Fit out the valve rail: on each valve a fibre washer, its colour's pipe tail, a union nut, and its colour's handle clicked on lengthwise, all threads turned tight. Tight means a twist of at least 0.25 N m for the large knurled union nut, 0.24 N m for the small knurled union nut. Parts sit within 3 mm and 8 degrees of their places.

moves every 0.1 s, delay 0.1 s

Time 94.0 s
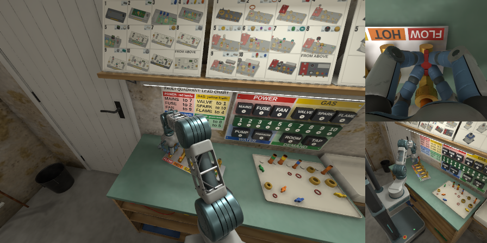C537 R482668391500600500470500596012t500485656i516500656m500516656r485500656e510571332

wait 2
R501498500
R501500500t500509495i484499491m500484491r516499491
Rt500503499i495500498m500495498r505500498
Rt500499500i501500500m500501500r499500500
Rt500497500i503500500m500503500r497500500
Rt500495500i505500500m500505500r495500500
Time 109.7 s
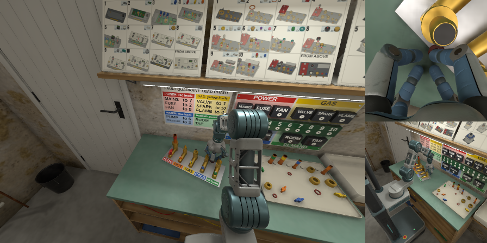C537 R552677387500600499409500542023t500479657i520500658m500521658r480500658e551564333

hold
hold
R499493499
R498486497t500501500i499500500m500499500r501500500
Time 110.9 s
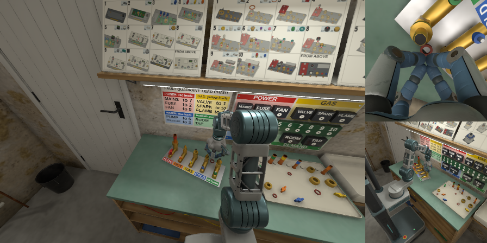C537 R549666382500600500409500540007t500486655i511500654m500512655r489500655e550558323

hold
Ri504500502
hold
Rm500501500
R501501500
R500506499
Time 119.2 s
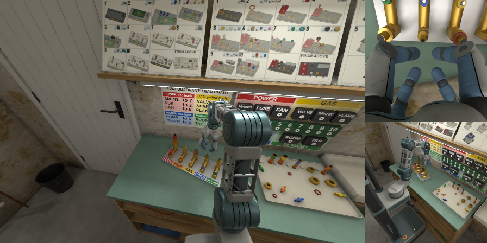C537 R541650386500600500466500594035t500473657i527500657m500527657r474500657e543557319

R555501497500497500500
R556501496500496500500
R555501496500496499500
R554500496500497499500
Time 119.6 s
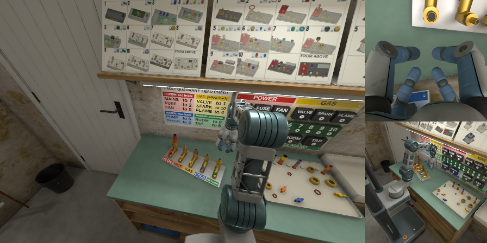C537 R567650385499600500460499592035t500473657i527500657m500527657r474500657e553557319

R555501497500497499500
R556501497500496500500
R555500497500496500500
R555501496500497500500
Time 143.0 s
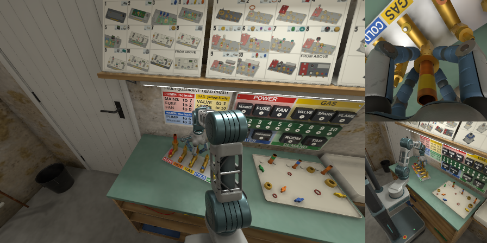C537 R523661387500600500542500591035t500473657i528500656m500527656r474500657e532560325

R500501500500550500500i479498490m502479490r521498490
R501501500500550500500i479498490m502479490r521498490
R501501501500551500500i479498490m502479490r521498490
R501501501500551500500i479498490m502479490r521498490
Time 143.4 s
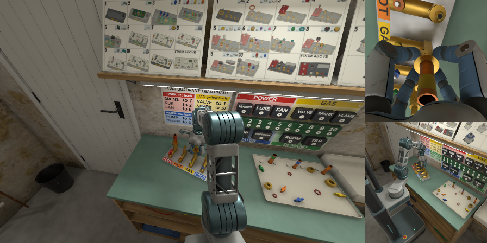C537 R522661387500600500591500541035t500473657i528500656m500527656r474500657e530561324

R501501501500551500500i479498490m502479490r521498490
R500501501500550500500i479498490m502479490r521498490
R501501501500550499500i479498490m502479490r521498490
R501501501500550499500i479497490m502479490r521497490
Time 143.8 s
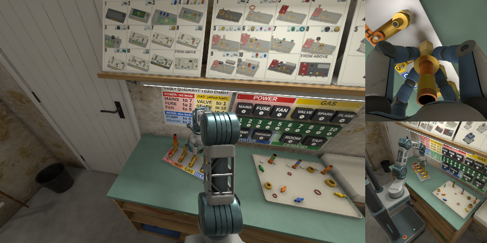C537 R522661387499600500595500470035t500473657i528500656m500527656r474500657e527561324

R501501501500551500500i479497490m502479490r521497490
R501501501500548500500i479497490m502479490r521497490
R501501501500531500500i479497490m502479490r521497490
Ri479497490m502479490r521497490
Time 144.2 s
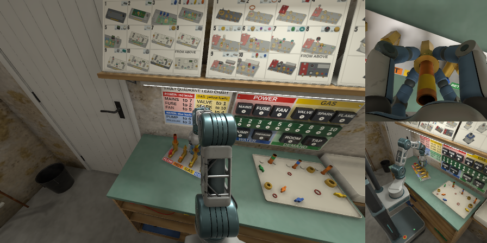C537 R522661387500600500555500416035t500473657i528500656m500527656r474500657e526562324

Ri479497490m502479490r521497490
Ri479497490m502479490r521497490
R501501501500501499500t500510496i484498493m501484493r516498493
R501501501500504499500t500504499i494499498m500494498r505499498
R501501501500507500500t500499500i501500500m500501500r499500500
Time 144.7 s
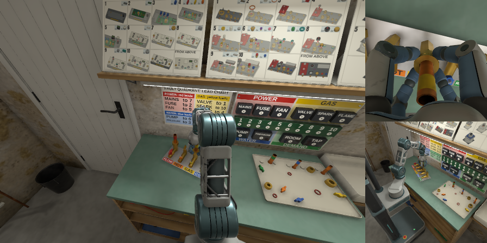C537 R522661387500600500551500414035t500473657i528500656m500527656r474500657e525562324

R502501501500502500500t500497500i503500500m500503500r497500500
R502501501500492500500t500495500i505500500m500504500r496500500
R502501500500473500500i504500500
R501500500500456500500i501500500m500501500
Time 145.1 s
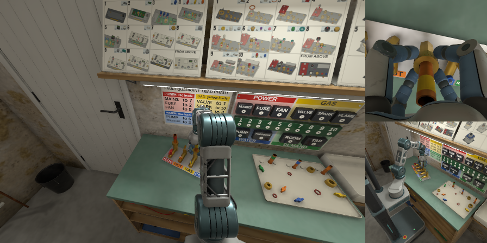C537 R522661387500600500551500414042t500470657i531500656m500530657r470500657e525562324

R500500500500447500500
R500500500500446500500
R500499500500446500500t500499500m500501500r498500500
R500499500500445500500i501500500
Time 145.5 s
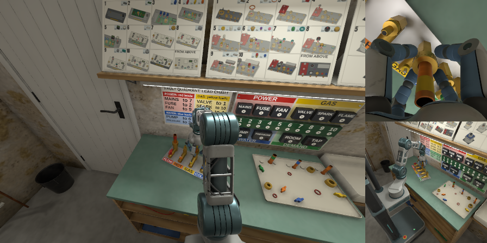C537 R523661387500600500595500468046t500467657i532500656m500532657r468500657e527561324

R500500500500445500500t500499500i502500501m500502501r498500500
R500500500500446500500t500499500e503500501
R500500500499446500500r499500500
R499500499499446500500m500501500
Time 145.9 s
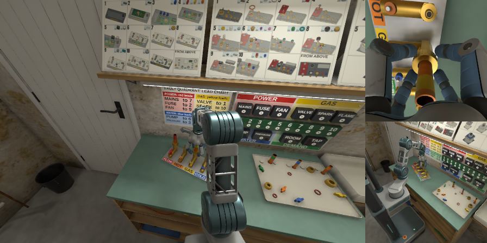C537 R523661387500600500589500545048t500466657i533500657m500533657r466500657e529561324

R500500500500446500500i501500500
R501500500500446501500
R500500500500445500500
R500500500500445500500
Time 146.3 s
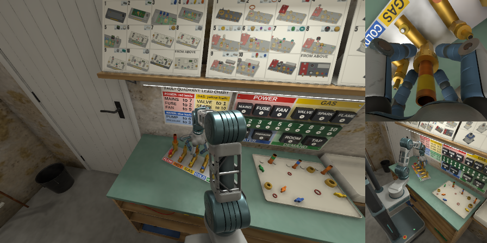C537 R523661387500600500530500595050t500466657i534500657m500534657r466500657e532561325

R500500500500446500500
R501500500500446500500
R500500500500446500500
R500500500500446500500
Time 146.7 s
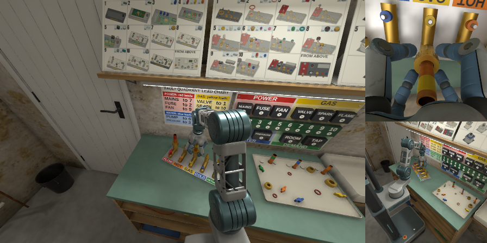C537 R523661387500600500452500588050t500466657i534500657m500534657r466500657e535560326

R500500500500446500500
R500500500500446500500
R500499500500446500500
R500499500500446500500
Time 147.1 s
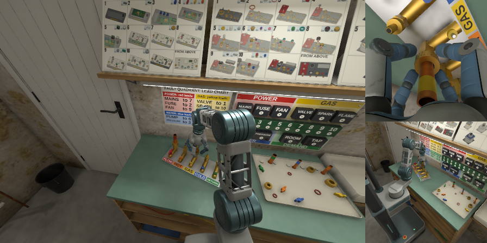C537 R522661387500600500404500527050t500466657i535500657m500534657r466500657e538561326

R500500500500445500500
R500501500500445500500
R500500500500446500500
R500500500500446500500
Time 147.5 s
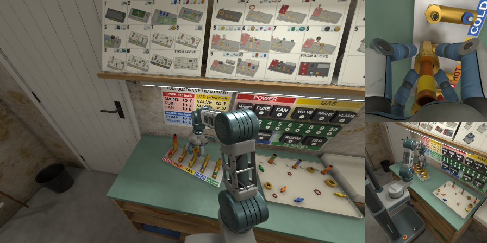C537 R522661387500600500413500450050t500466657i535500657m500534657r466500657e541561327

R500500500500446500500
R500500500500449500500t500504500i496500500m500495500r504500500
R501499500500464500500
R501500500500482500500t500504500i496500500r504500500
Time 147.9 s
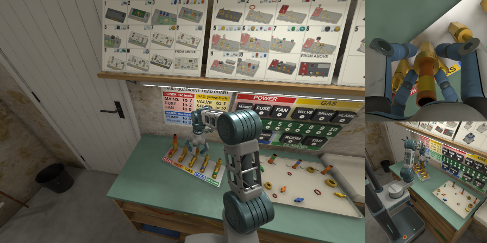C537 R522661387500600500474500404048t500467657i534500657m500534657r466500657e543562327

R500500500500497500500t500504500i496500500m500495500r504500500
R500500500500508500500t500504500i496500500m500499500r499500500
R500500500501527500500t500502499i496500498m500495498r505500498
R500500500501545500500t500507497i489500495m500487494r513500495
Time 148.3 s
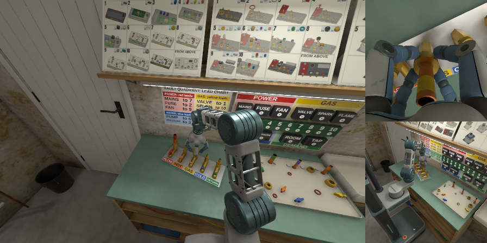C537 R522661387500600500487500401040t500471657i530500657m500530658r470500658e543562327

R500500500500553500500t500509496i485500494m500481492r518500493
R500500500500555500500t500510495i484500493m500481491r518500492
R500499500500555500500t500511495i482500492m500480491r519500492e491497499
R500499501500555500500m500479490r520500491
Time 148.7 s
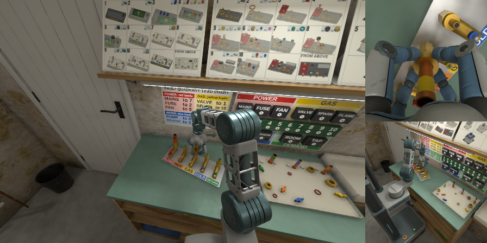C537 R522661387500600500424500435036t500474656i526500656m500528657r472500656e541561327

R500499501500555500500
R501499501500554500500i482500491
R501499501500554500500
R501499501500555500500
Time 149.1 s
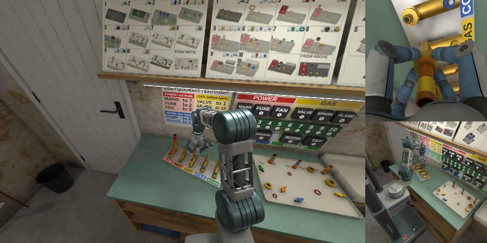C537 R522662387500600500400500510035t500474656i526500656m500528657r472500656e538561326

R501499501500555500500
R501499501500555500500
R501499502500554500500
R501499502500554499500
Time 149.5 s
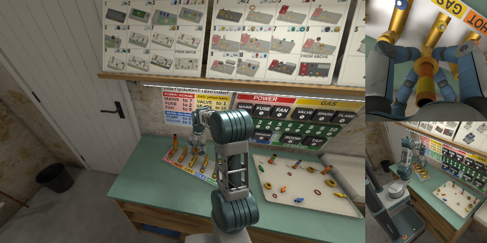C537 R522662387500600500438500578035t500474656i526500656m500528657r472500656e536560326

R501499501500555499500
R502499501501555500500
R502499501501555500500
R502499501500555500500
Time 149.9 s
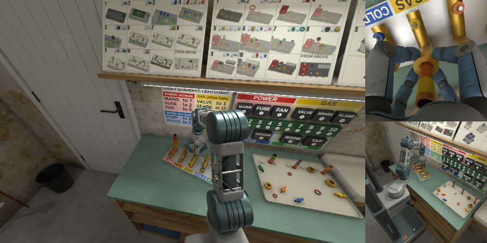C537 R522662387500600500502500600035t500474656i526500656m500528656r472500656e533561325

R502499501500555500500
R502499501500555500500
R502499501500555500500
R502499500500554500500
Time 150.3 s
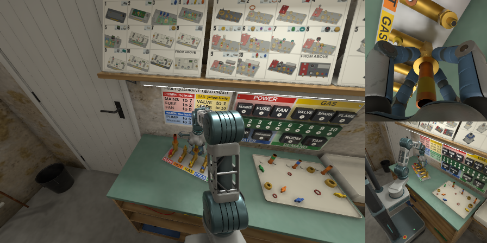C537 R522662387500600500580500560035t500473656i526500656m500527656r472500656e530561325

R502499500500554500500
R502499500500555500500
R502499500500555499500
R502499500500555499500
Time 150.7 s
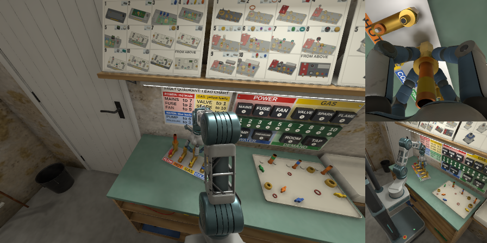C537 R522662387499600500599501485035t500474656i526500656m500527656r472500656e528562325

R502499500500555500500
R502499500500551500500
R501499500500532500500
hold
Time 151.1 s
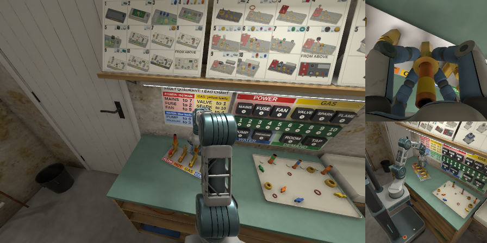C537 R522662387499600500566500425035t500474656i526500656m500528656r472500656e526562324

R501499500500502500500
hold
hold
R501499500500504499500t500508496i487500494m500484493r515500493
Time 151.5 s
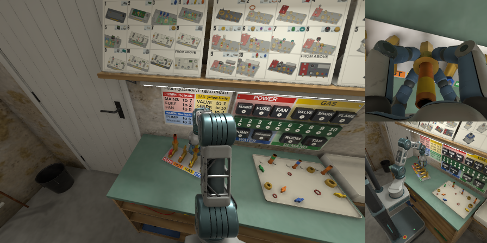C537 R522662387499600500551500414035t500474656i526500656m500528656r472500656e526562324

R501499500500506499500t500503499i495500498m500495498r505500498
R501499500500501500500t500499500i501500500m500501500r499500500
R501499500501492500500t500497500i503500500m500503500r497500500
R501499499500473500500t500496500i504500500m500503500r497500500
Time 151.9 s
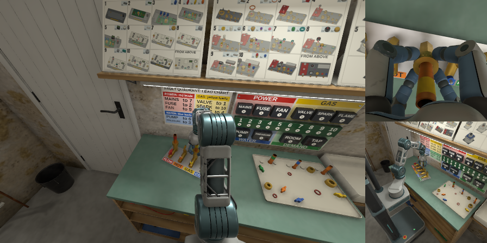C537 R523662387500600500549500413038t500472656i527500656m500529657r470500657e525562324

R500500499500456500500i503500500
R500500500500447500500t500499500
R500500500500445500500m500501500
R500500500500445500500t500498500i502500500m500502500r499500500e502500501
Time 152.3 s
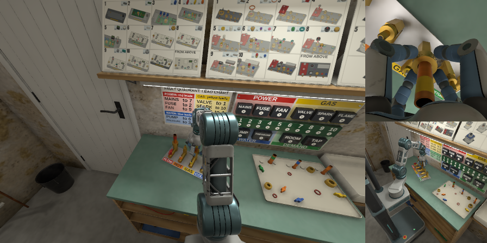C537 R523662387500600500591500459044t500469656i531500656m500532657r468500657e527562324

R500500500500446500500t500498501i502500501
R499500500500446500500r499500500
R500500500500446500500t500499501i502500501r499500501
R500500500499446500500r499500501
